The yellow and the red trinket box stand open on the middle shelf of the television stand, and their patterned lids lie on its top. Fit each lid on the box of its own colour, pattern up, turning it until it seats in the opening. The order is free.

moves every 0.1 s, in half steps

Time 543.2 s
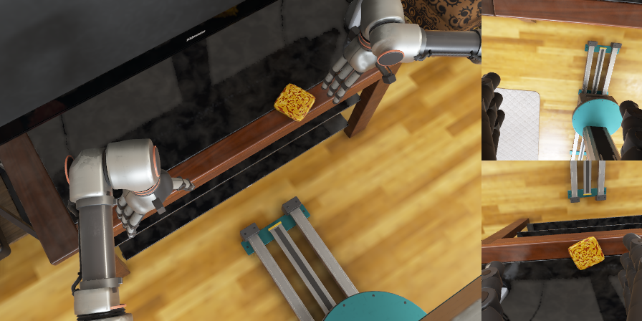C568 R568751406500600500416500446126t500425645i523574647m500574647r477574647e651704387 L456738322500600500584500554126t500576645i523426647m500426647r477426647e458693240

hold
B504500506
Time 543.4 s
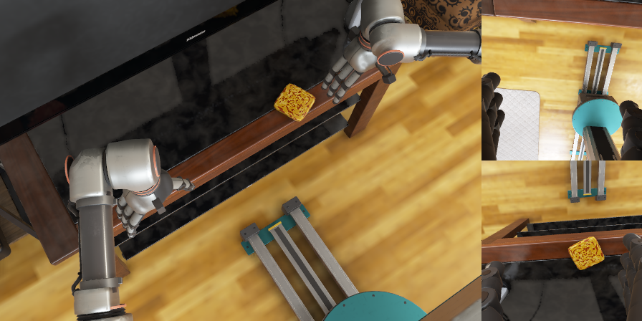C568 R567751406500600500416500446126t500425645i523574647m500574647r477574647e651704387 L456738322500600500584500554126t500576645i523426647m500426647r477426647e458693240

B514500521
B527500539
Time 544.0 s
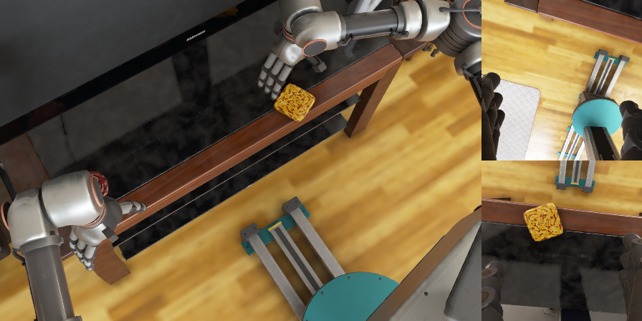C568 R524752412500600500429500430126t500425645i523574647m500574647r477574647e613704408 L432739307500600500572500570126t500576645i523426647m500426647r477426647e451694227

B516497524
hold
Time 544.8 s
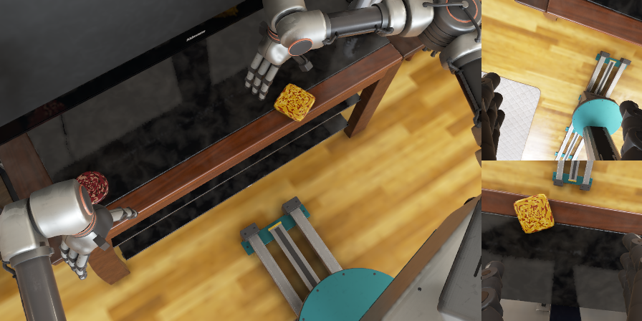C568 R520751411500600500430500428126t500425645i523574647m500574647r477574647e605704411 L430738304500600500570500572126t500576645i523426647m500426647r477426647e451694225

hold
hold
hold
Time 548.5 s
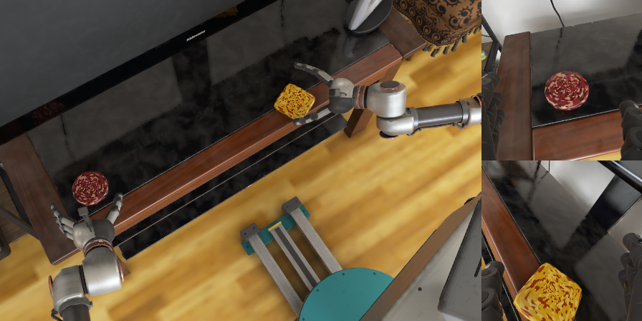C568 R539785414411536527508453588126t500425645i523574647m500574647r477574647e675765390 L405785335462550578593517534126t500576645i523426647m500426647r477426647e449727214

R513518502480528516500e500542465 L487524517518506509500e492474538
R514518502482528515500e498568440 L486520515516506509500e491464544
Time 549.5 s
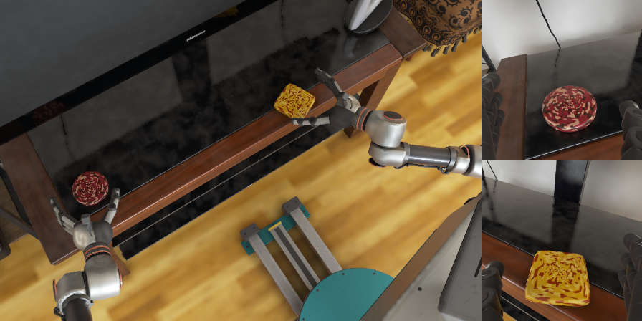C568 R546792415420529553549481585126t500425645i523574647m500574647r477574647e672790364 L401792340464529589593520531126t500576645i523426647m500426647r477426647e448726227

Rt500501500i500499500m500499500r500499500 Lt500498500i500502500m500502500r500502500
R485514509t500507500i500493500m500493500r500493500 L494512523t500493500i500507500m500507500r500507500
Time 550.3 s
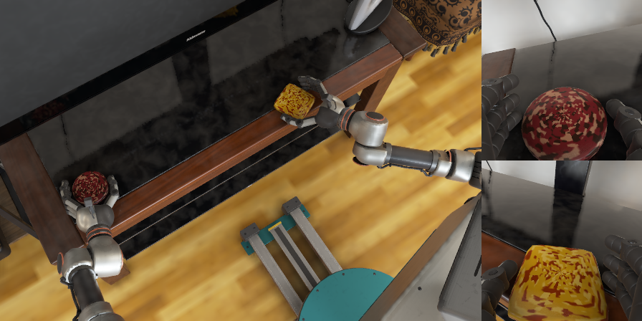C568 R538805420420529552549480585094t500441645i523553646m500553646r477553646e664795362 L397805354465529589593520531095t500559646i523447647m500447647r477447647e451735247

R502504500t500507500i500494500m500494500r500494500 Lt500493500i500504500m500504500r500504500
Rt500501500i500499500m500499500r500499500 Lt500501500i500504500m500504500r500499500
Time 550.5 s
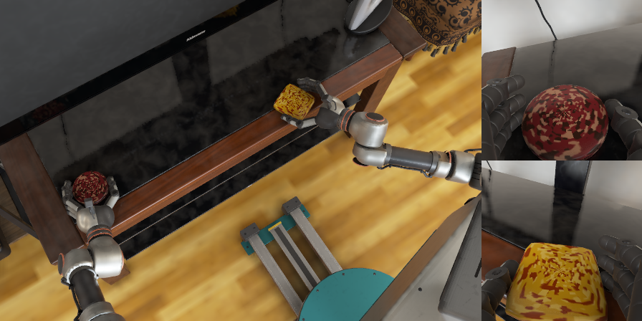C568 R538805420420529552549480585087t500442645i523547646m500547647r477550646e664796361 L397805354464529589593520531088t500557646i523452647m500452647r477450647e452735248

Rt500507501i500497500m500497500r500495500 Lt500494501i500503500m500503500r500505500
Rt500520501i500490500m500490500r500487500 Lt500481501i500510500m500510500r500513500
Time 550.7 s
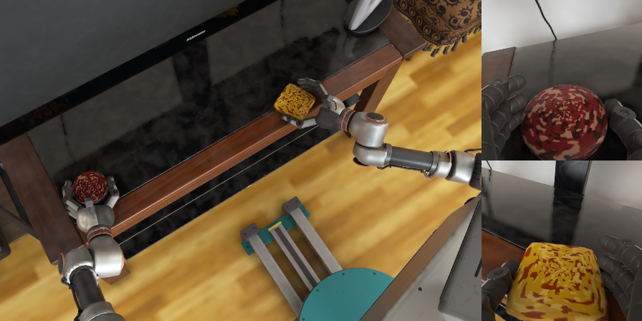C568 R538805420420529552549480585087t500443645i523547647m500547647r477551646e664796361 L397805354464529589593520531087t500558646i523454647m500454647r477449647e452735248

Rt500533498i500484499m500484499r500480499 Lt500467498i500515499m500515499r500519499
Rt500530498 Li500513499m500513499r500520499
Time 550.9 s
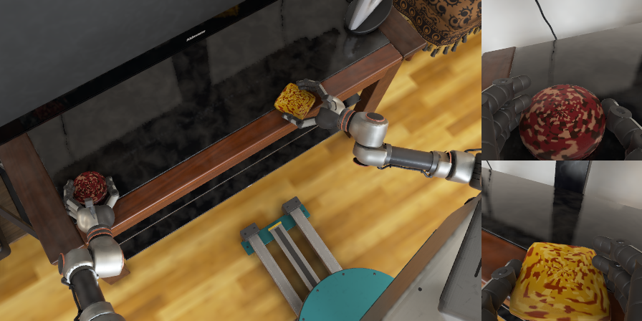C568 R538805420420529552549480585073t500449646i523539646m500539646r477554646e664796361 L397805354464529589593520531073t500552646i523461647m500461647r477447646e452735248

Rt500529496i500487498m500487498r500469498 Lt500470495i500514498m500514498r500530497
Rt500520497i500493499m500493499r500471499 Lt500479497i500508499m500508499r500530499
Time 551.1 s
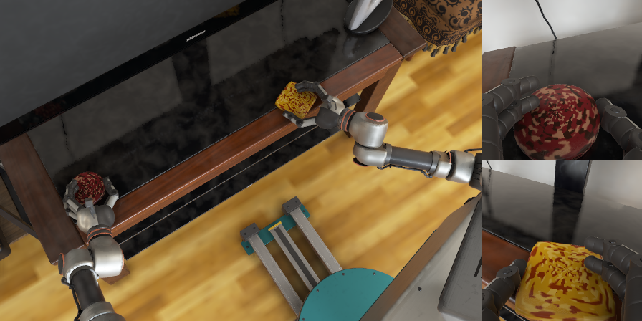C568 R538805420420529552549481585061t500453646i523531645m500531645r477557646e664796361 L397806354464529589593520531060t500547646i523469646m500469646r477443646e452735248

Rt500512498i500499500m500499500r500474500 Lt500488498i500501500m500501500r500527500
Rt500507499i500505501m500505501r500476500 Lt500494500i500495501m500495501r500524501
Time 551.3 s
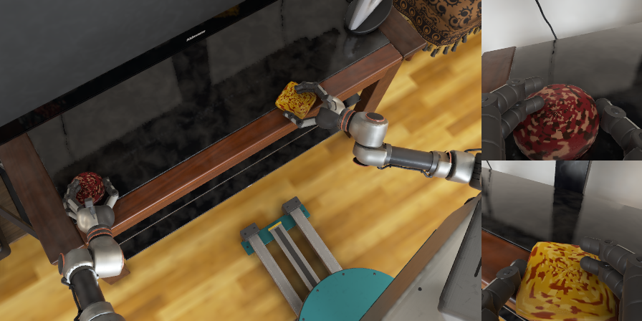C568 R538805420420529552549481585058t500452645i523528645m500528645r477557646e664796361 L397805354464529589593520531057t500547645i523473645m500473645r477442646e452735248

Rt500504500i500507502m500507502r500478501 Lt500497500i500492501m500492501r500522501
Rt500503500i500507501m500507501r500481501 Lt500498500i500493501m500493501r500520501
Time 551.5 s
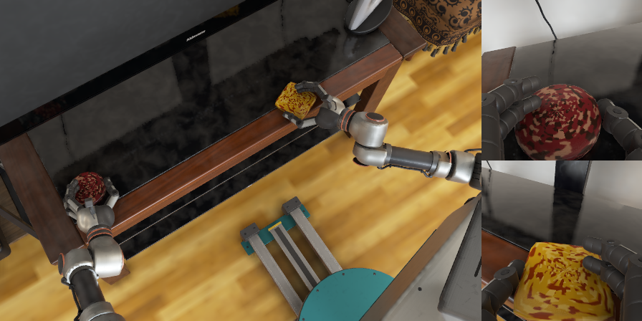C568 R538805420420529552549481585065t500450645i523532646m500532646r477555646e664796361 L397805354464529589593520531064t500550645i523468646m500468646r477445646e452735248

Rt500503500i500505500m500505500 Lt500498500i500495500m500495500r500517500
R500498498t500503500i500504500m500504500r500485500 L502498500t500497500i500496500m500496500r500515500
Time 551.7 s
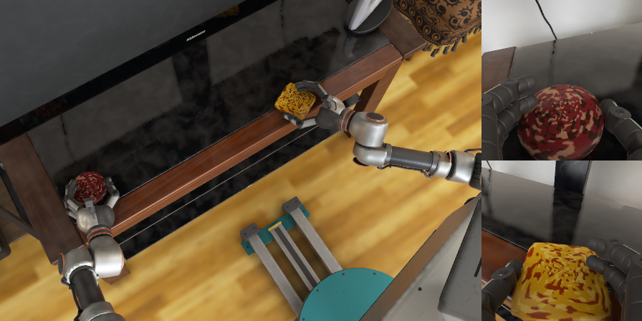C568 R538805420420529552549481585070t500448645i523535646m500535646r477554646e664796361 L397805354464529589593520531069t500552645i523465647m500465647r477446647e452735248

R497482494t500503500i500503500m500503500 L504484497t500497500i500497500m500497500
R494460489r500487500 L508464497r500512500
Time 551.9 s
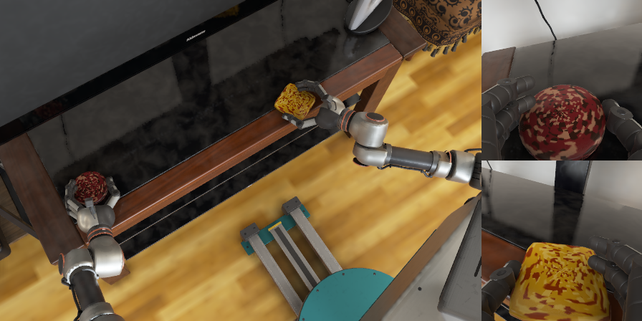C568 R538804419420529552549481585074t500445644i523537646m500537646r477552646e664795362 L398804354464529589593520531074t500554645i523463646m500463646r477448646e451734246

R479460463t500504501i500502500m500502500e487502506 L534462486t500496500i500498500m500498500
R463474429502502502500e466524478 L566472472502498500500
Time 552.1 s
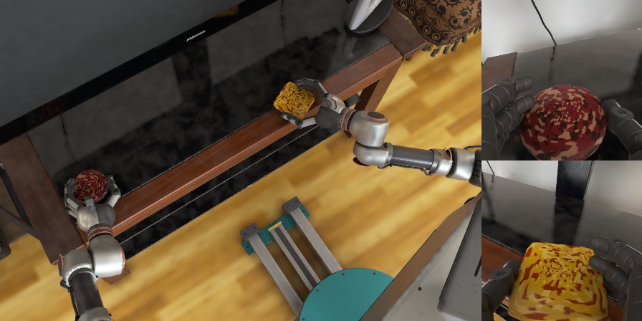C568 R536799416420529552549481585076t500445644i523538646m500538646r477551646e663795363 L401800353464529589593520531076t500555644i523462646m500462646r477449646e450733241

R452484409r500489500 L585484463e503550392
R447492406t500506501r500489500 L590490460504498501500e510542407
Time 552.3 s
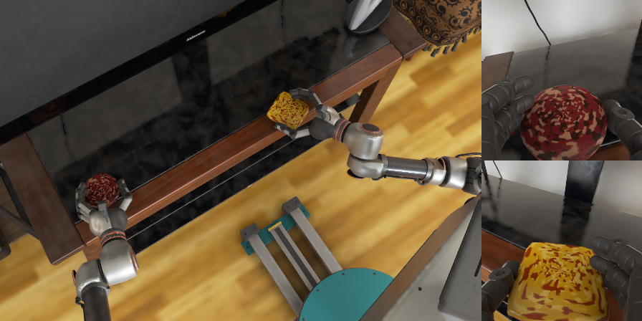C568 R531797406420528553550480585078t500444644i523539646m500539646r477551646e658799359 L410798349463529588593519533077t500555644i523461646m500461646r477449646e450738229

R447498406500502502500t500507501i500499500m500499500 L595494461
R449500405t500508501r500488500 L595498461502498502500
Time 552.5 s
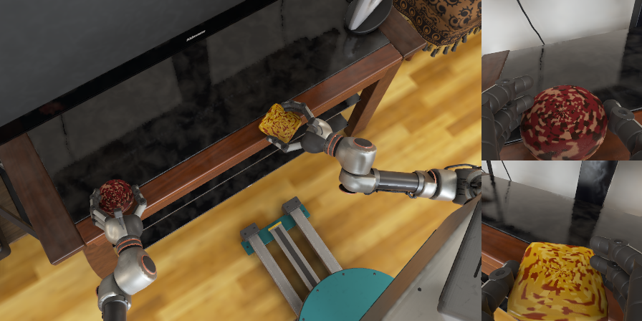C568 R525797396421528554550480584078t500444644i523539646m500539646r477551646e651804351 L420797344462528588592519533077t500556644i523461646m500461646r477449646e451740221

R449500403500500502500e445528426 L594500459502496502500t500494501
R449498405503500504500e446522432 L592500460504496501500
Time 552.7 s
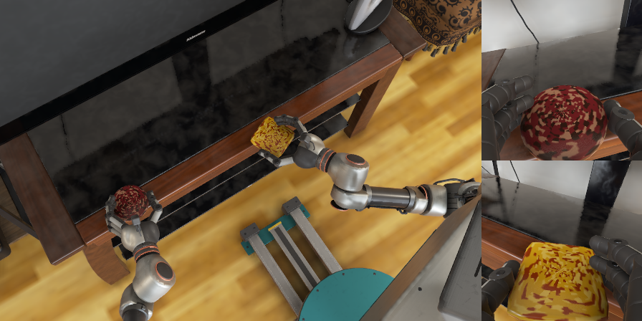C568 R520797386421527554551480584077t500444644i523539646m500539646r477551646e645807343 L430797340461528588592520535077t500556644i523461646m500461646r477449646e452740216

R447500408t500507501e445518428 L593500461504498501500
R443506408500502502500r500489500e443514427 L593500463502498502500r500511500
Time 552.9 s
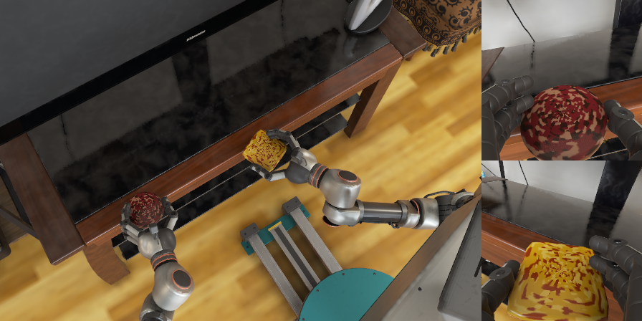C568 R514797376421526555551480583077t500444644i523538646m500538646r477551646e639809335 L440797336459526588591520536077t500556644i523461646m500461646r477449646e452740213

R439514415500502502500e442508433 L592510470502498502500
R436524426e443502443 L586522479502498502500i500501500m500501500
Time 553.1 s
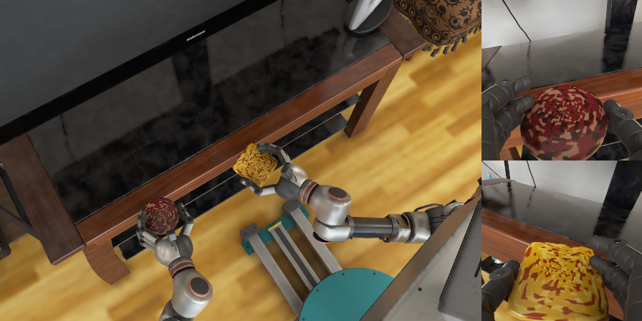C568 R507798366421525556553480583077t500444645i523538646m500538646r477551646e632810327 L450798332458526587591520537077t500556644i523461646m500461646r477449646e453742211

R444528445500500502500e454500459 L566530493502498502500
R457524463t500506500e467498475 L543532503502498500500
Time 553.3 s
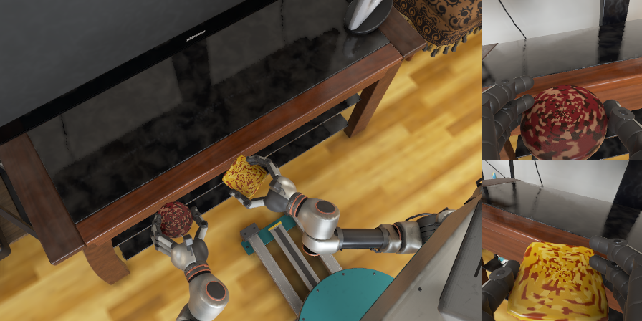C568 R501801360421524557553480582077t500444645i523538646m500538646r477551646e627810322 L458801331457525587590520538077t500556645i523461646m500461646r477449646e454746213

R477516482 L521522506
R491506495
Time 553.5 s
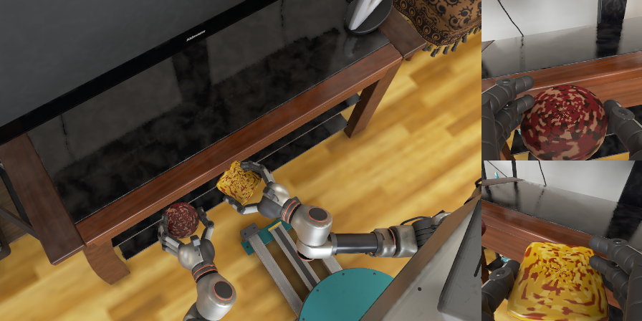C568 R498803357421524556553480582077t500444644i523538646m500538646r477551646e625810321 L460804331457524587590520539077t500556645i523462646m500462646r477449646e454748215

Rt500506501 L500500500
Ri500501500m500501500 Li500499500m500499500
Lr500510500
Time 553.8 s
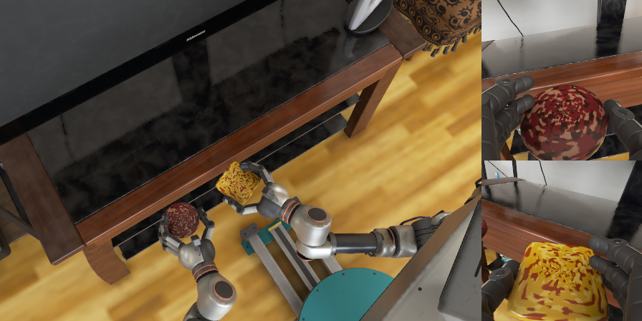C568 R498803357421524556553480583077t500444644i523539646m500539646r477551646e624810321 L460804331457524587590520539077t500556645i523461646m500461646r477449646e454748215

hold
Rt500507501 L500500500
R502506500t500508501i500499500m500499500e500506500 L500506500r500511500e500506500
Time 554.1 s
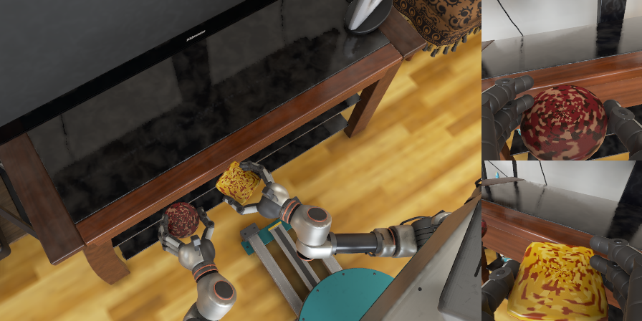C568 R498803357421524556553480583077t500444645i523539646m500539646r477551646e624810321 L460804331457524587590520539077t500556645i523461646m500461646r477449646e454748215

R500514500r500488500e500516500 L500514500e500516500
R500522500e500524500 L500522500i500501500m500501500e500524500
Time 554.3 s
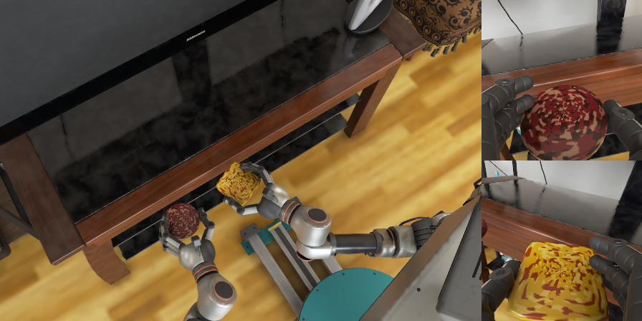C568 R498805357421524556553480583077t500444645i523538646m500538646r477551646e625811321 L460806331457524587590520539077t500556645i523461646m500461646r477450646e454750215

R500528500e500530500 L500530500e500530500
R500538500r500489500e500536500 L500538500e500538502
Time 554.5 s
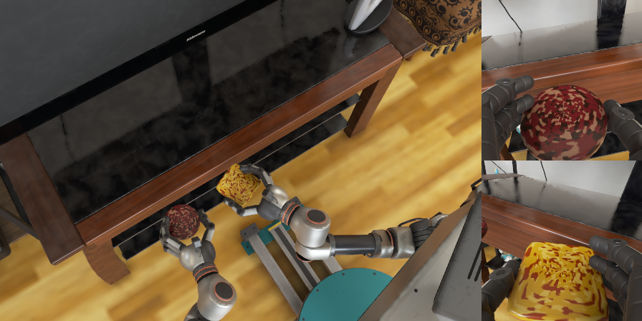C568 R498809357421524556553480583076t500444645i523538646m500538646r477551646e625814321 L460810331457524587590520539077t500556645i523462646m500462646r477450646e454753215

R500546500t500507501e500540500 L500544500e500542502
R500552500e502542500 L500550500e501546504
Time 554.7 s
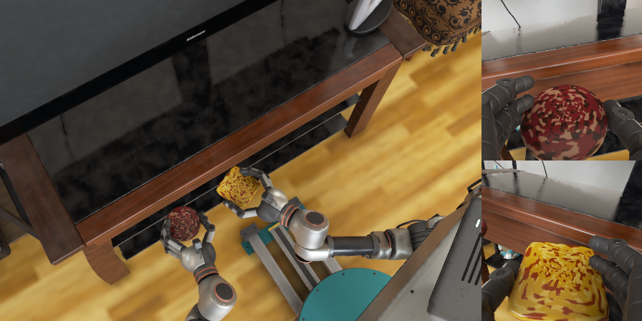C568 R498815357421524556553481583077t500444645i523538646m500538646r477551646e625819321 L460815331457524587590520539077t500556645i523462646m500462646r477450646e454757215

R500548500e502542500 L500548500e500546502
R500544500e500542498 L500546500i500499500m500499500r500510500e500544500
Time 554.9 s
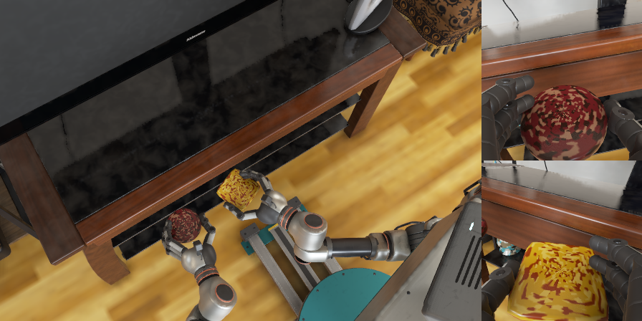C568 R498820357421524556553480583077t500444645i523538646m500538646r477551646e625823321 L460820332457524587590520539077t500556645i523462646m500462646r477450646e455762216

R500540500e500542500 L500542500e500542500
R500540500e500542500 L500540500e500542500
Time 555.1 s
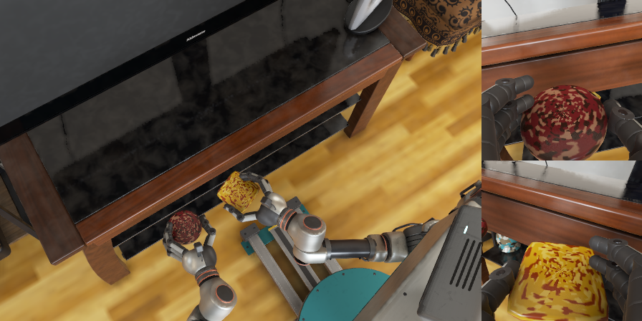C568 R498824357421524556553480583077t500444645i523538646m500538646r477551646e625828321 L460825332457524587590520539077t500556645i523461646m500461646r477449646e455767216

R500540500e500542500 L500540500e500542500
R500538500e500542500 L500540500e500540500
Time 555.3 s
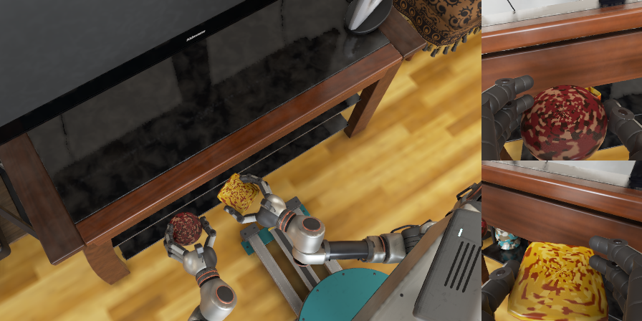C568 R498829357421524556553480583077t500444645i523538646m500538646r477551646e625833321 L460829332457524587590520539077t500556645i523461646m500461646r477449646e455772216

R500540500e500542500 L500540500t500493501r500511500e500542500
R500542500e500542500 L500542500e500542500
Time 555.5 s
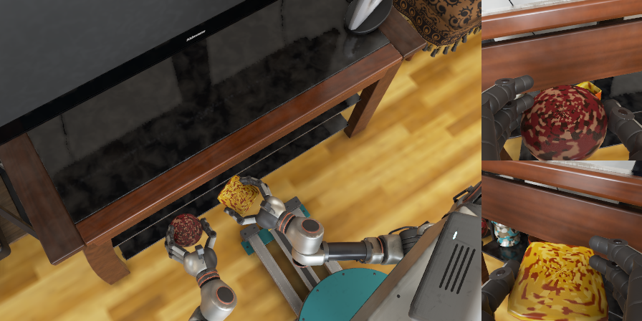C568 R498834357421524556553480583077t500444645i523538646m500538646r477551646e625837321 L460834332457524587590520539077t500556645i523461646m500461646r477450646e455776216

R500542500e500542500 L500542500i500501500m500501500e500542500
R500542498e500542500 L500542500e500542500
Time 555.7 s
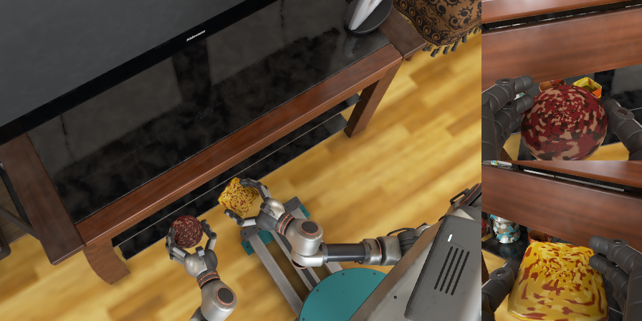C568 R498838357421524556553480583077t500444645i523538646m500538646r477551646e625842321 L460838332457524587590520539077t500556645i523461646m500461646r477449646e455781216

R500540500e500542500 L502540500e500542500
R500542500e500542500 L502542500e500542500
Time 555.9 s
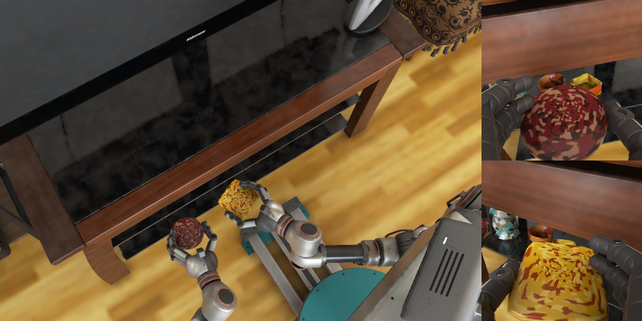C568 R498843357421524556553480583077t500444645i523538646m500538646r477551646e625846321 L460843332457524587590520539077t500556645i523462646m500462646r477449646e455786216

R500540500e500542500 L500542500e500542500
R502542500e500542500 L500542500e500542500
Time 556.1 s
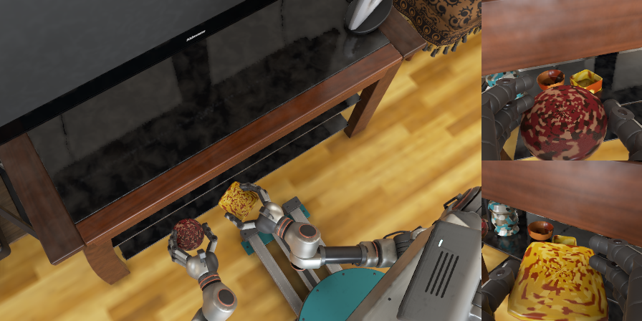C568 R498847357421524556553480583077t500444645i523538646m500538646r477551646e625851321 L460848332457524587590520539077t500556645i523462646m500462646r477449646e455790216

R500540500e500542500 L500540500e500540500
R500540500e500542500 L500540500e500540500
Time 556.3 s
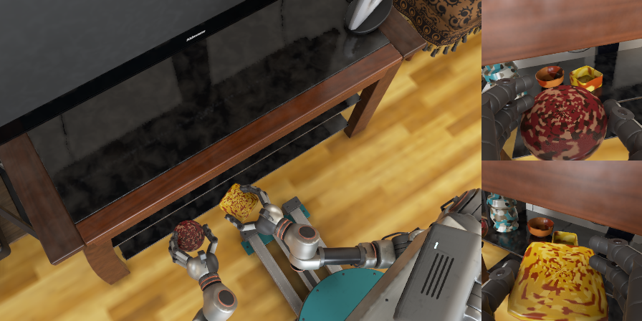C568 R498852357421524556553480583077t500444645i523538646m500538646r477551646e625856321 L460852332457524587590520539077t500556645i523462646m500462646r477449646e455795216

R500542500e500542500 L500542500e500542500
R500542500e500542500 L500542500e500542500
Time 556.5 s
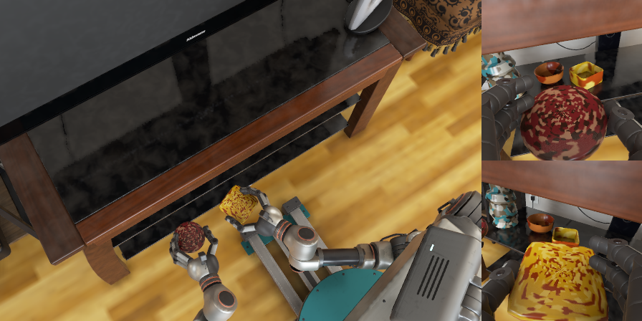C568 R498857357421524556553480583077t500444645i523538646m500538646r477551646e625860321 L460857332457524587590520539077t500556645i523462646m500462646r477449646e455799216

R500540500e500542500 L500540500r500510500e500540498
R500540500e500542500 L500540500t500494500i500499500m500499500e500542500
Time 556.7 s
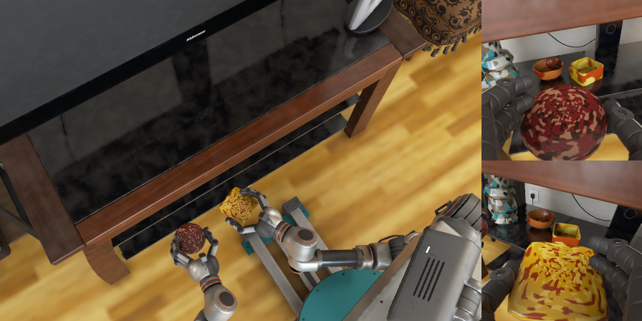C568 R498861357421524556553480583077t500444645i523538646m500538646r477551646e625865321 L460861332457524587590520539077t500556645i523462646m500462646r477449646e455804216

R500542500e500542500 L500542500e500542500
R500542500e500542500 L500540500e500542500
